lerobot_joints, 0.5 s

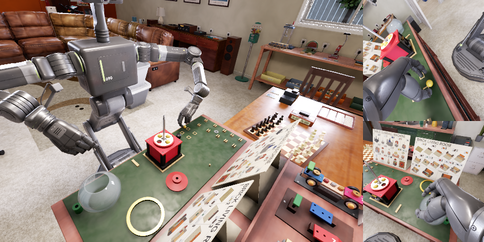R joints 120 89 -117 119 -77 44 -149, 413 -291 242, -4 54 -84, 100 8 0, 23, tips 15 20 124, 15 73 126, 7 43 74, -10 40 66, -21 40 59. L joints 83 64 -105 102 119 -50 -71, 389 236 52, 0 0 -100, 2 100 0, 42, tips 15 -18 124, 23 -76 125, 6 -75 125, -10 -40 66, -21 -39 59. Torso joints 308. Base. Camera 918 -409 680, -53 61 -59, 72 69 7
{"right_j1.pos": 119.9, "right_j2.pos": 88.6, "right_j3.pos": -116.5, "right_j4.pos": 118.5, "right_j5.pos": -77.3, "right_j6.pos": 44.3, "right_j7.pos": -148.5, "right_grip.pos": 24, "right_thumb_x.pos": 15.5, "right_thumb_y.pos": 19.9, "right_thumb_z.pos": 124.3, "right_index_x.pos": 15.4, "right_index_y.pos": 73.2, "right_index_z.pos": 125.7, "right_middle_x.pos": 6.6, "right_middle_y.pos": 43.1, "right_middle_z.pos": 73.8, "right_ring_x.pos": -9.7, "right_ring_y.pos": 40.4, "right_ring_z.pos": 65.7, "right_little_x.pos": -21.1, "right_little_y.pos": 39.6, "right_little_z.pos": 59.1, "left_j1.pos": 83.3, "left_j2.pos": 63.6, "left_j3.pos": -104.8, "left_j4.pos": 101.8, "left_j5.pos": 118.9, "left_j6.pos": -50.1, "left_j7.pos": -70.9, "left_grip.pos": 44, "left_thumb_x.pos": 15.2, "left_thumb_y.pos": -17.9, "left_thumb_z.pos": 124.4, "left_index_x.pos": 23.4, "left_index_y.pos": -75.6, "left_index_z.pos": 125.3, "left_middle_x.pos": 5.9, "left_middle_y.pos": -75.0, "left_middle_z.pos": 125.1, "left_ring_x.pos": -9.8, "left_ring_y.pos": -40.3, "left_ring_z.pos": 65.6, "left_little_x.pos": -21.4, "left_little_y.pos": -39.2, "left_little_z.pos": 59.4, "t1.pos": 307.5, "forward.pos": 0.0, "left.pos": 0.0, "turn_left.pos": 0.0}

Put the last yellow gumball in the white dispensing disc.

{"right_j1.pos": 119.9, "right_j2.pos": 88.6, "right_j3.pos": -116.5, "right_j4.pos": 118.5, "right_j5.pos": -77.3, "right_j6.pos": 44.3, "right_j7.pos": -148.6, "right_grip.pos": 24, "right_thumb_x.pos": 15.5, "right_thumb_y.pos": 19.6, "right_thumb_z.pos": 124.3, "right_index_x.pos": 15.4, "right_index_y.pos": 73.2, "right_index_z.pos": 125.7, "right_middle_x.pos": 6.6, "right_middle_y.pos": 43.5, "right_middle_z.pos": 73.1, "right_ring_x.pos": -9.8, "right_ring_y.pos": 40.7, "right_ring_z.pos": 65.6, "right_little_x.pos": -20.8, "right_little_y.pos": 39.6, "right_little_z.pos": 59.1, "left_j1.pos": 83.1, "left_j2.pos": 63.4, "left_j3.pos": -104.8, "left_j4.pos": 101.6, "left_j5.pos": 118.8, "left_j6.pos": -50.0, "left_j7.pos": -70.8, "left_grip.pos": 45, "left_thumb_x.pos": 15.0, "left_thumb_y.pos": -17.7, "left_thumb_z.pos": 124.5, "left_index_x.pos": 23.3, "left_index_y.pos": -75.8, "left_index_z.pos": 125.4, "left_middle_x.pos": 5.9, "left_middle_y.pos": -75.0, "left_middle_z.pos": 125.1, "left_ring_x.pos": -9.8, "left_ring_y.pos": -40.3, "left_ring_z.pos": 65.3, "left_little_x.pos": -20.7, "left_little_y.pos": -39.4, "left_little_z.pos": 58.6, "t1.pos": 307.5, "forward.pos": 0.1, "left.pos": 0.0, "turn_left.pos": 0.0}
